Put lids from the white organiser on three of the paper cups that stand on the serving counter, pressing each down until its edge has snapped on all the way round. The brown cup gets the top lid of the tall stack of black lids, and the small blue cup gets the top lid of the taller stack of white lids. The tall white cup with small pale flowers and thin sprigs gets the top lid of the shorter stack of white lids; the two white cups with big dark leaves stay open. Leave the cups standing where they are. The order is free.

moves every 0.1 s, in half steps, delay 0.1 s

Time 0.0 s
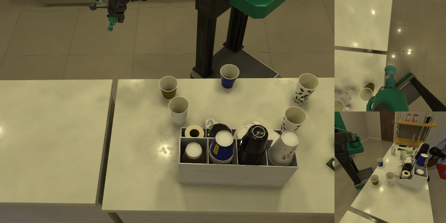C559 R428754510460592500471488595040e467717524

hold
R512500492498502506500
R528504479493504512500
R552506463488506519500
R572510449482506523500
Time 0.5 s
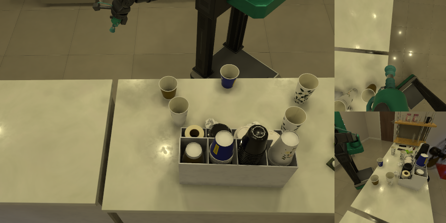C559 R433755506454588497475490596040e475719522

R586512438477506525500
R588512437474506526500
R586512436471504523500
R586512438468502521500
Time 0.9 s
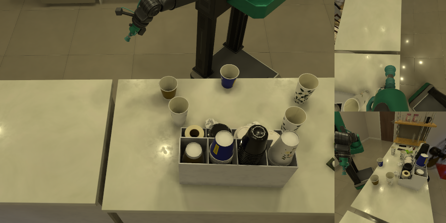C559 R449757494440578486479501598040e493725518

R586512438465502518500
R586512438464500515500
R587512434463498511500
R586512436463496507500
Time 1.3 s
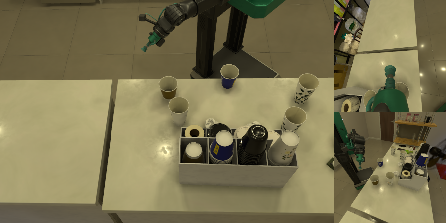C559 R469760480430563466478526594040e518735514

R587514434464496498500
R587514434468496489500
R585512435476496479500
R586512436482496471500
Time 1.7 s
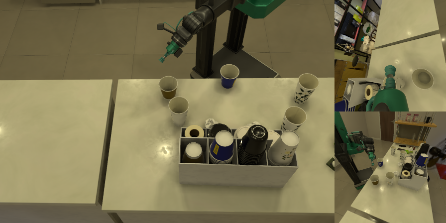C559 R485762468433557452478546586040e530740511

R586512436488496465500
R586512436494498461500
R585512435499498459500
R585512435503500460500
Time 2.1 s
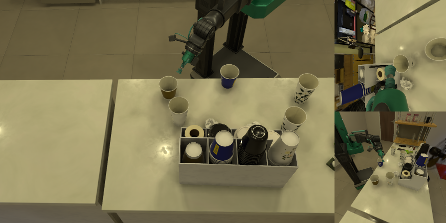C559 R503765454450568447489556582040e539738502

R585514435507502462500
R585514435511504463500
R585514435512504464500
R583512434514504467500
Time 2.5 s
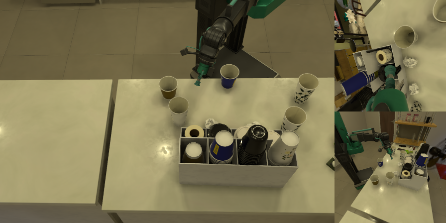C559 R520768441469582452506552585040e545734487

R585514433516506470500
R586514431521508474500
R584514432522510477500
R583512434523510479500
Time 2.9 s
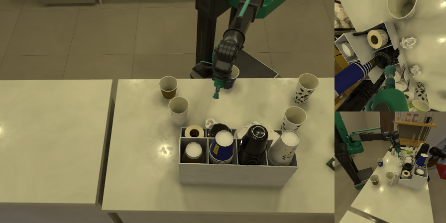C559 R540771425487593466521536591040e555732464

R583514434525510482500
R582514432526512485500
R577516432527512487500
R568514439526512489500
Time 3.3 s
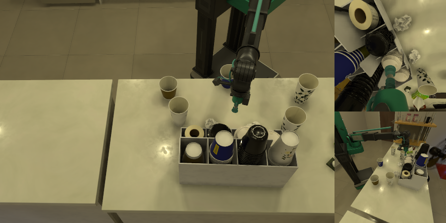C559 R555773413495598482531519593040e563731447

R558512448525510491500
R542508461520508493500
R527506476512506496500
R510502491505502498500
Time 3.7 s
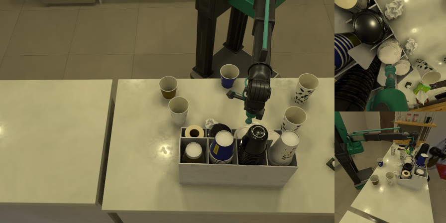C559 R566776402500600499539501592040e572733427

hold
hold
R500504500500500500460
R500524496
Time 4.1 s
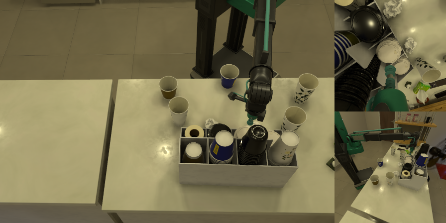C559 R567776402500600500538500592040e572733426

R499546493
R499570491
R499582493
R500572496
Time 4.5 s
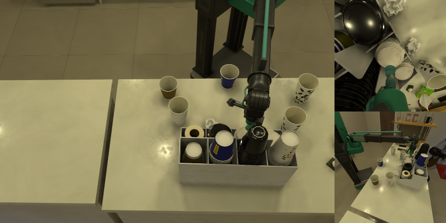C559 R566789401500600500538500592000e572744425

R500554500
R500534500
R500524500
R500512500
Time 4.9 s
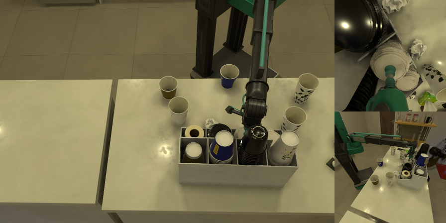C559 R566797401500600500538500592000e572751425

hold
hold
hold
R500484500
R500464504
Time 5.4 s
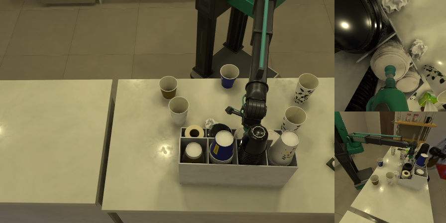C559 R566798401500600500538500592000e572753425

R500440517
R501428535
R500438565
R499458592
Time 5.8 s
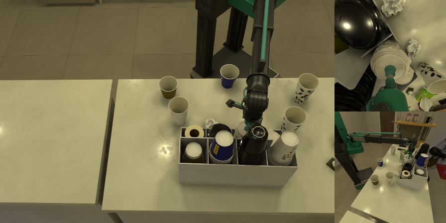C559 R566786406500600500538500592000e572740432

R499480610
R498492616
R496500615
R496502615
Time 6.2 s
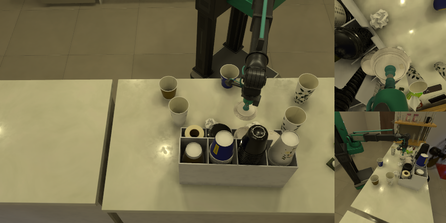C559 R566782428500600500538500592000e572738455

R497502613
R496502615
R496502617
R495504614
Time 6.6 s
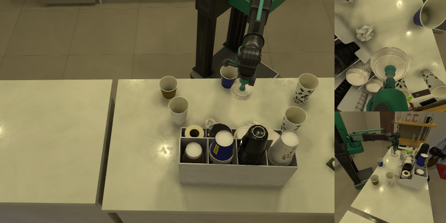C559 R565782452500600500538500592000e572739478

R495506614
R495506613
R497504604
R497502592
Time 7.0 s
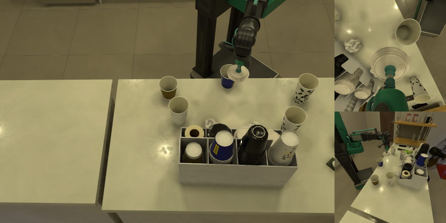C559 R564783473500600500538500592000e572741496

R499502573
R499504551
R498502527
hold
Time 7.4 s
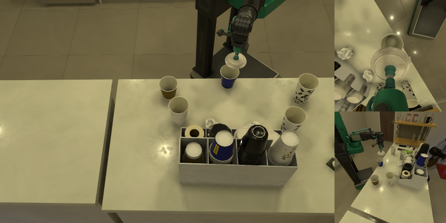C559 R564784489500600500538500592000e573742512

R500500500
hold
R500504500
R495518502
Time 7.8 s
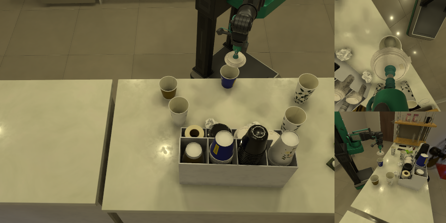C559 R564784490500600500538500592000e573742513

R491538507
R487556510
R487568510
R491574507
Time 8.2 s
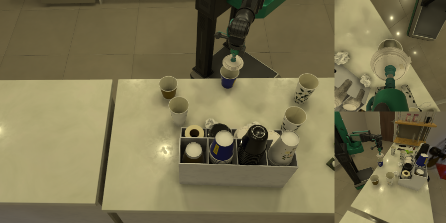C559 R562793492500600500538500592000e571748514

R494570504
R497554501
R498540499
R500526500
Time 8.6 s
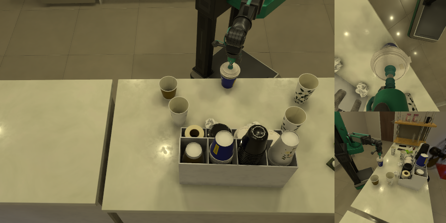C559 R561807492500600500538500592000e570761515

R500518500
R500518500
R500522500
R500530500
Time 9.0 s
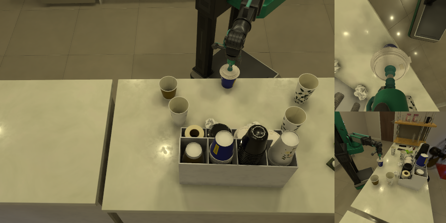C559 R561809492500600500538500592000e570763515

R500532500
R500526500
hold
hold
R501510498500500500530
